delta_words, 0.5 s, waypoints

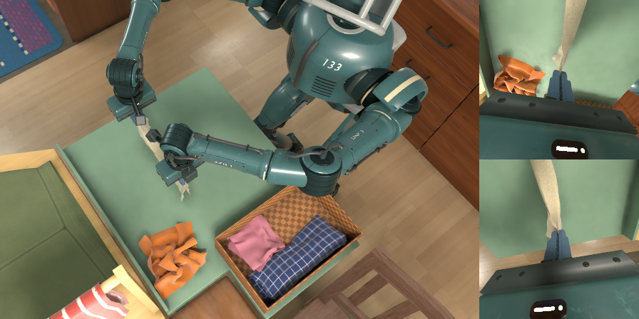R -226 1088 614, 0 100 -1, -80 -1 -60, 2. L -94 1088 444, 0 100 -1, 79 1 61, 2. Base. Camera 1212, 4 91 42, 100 -4 0

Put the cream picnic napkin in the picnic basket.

R right 81 down 73 away 59 tipnear 15 tipleft 19 close 2 L right 82 down 74 away 61 tipnear 14 tipleft 20 close 2
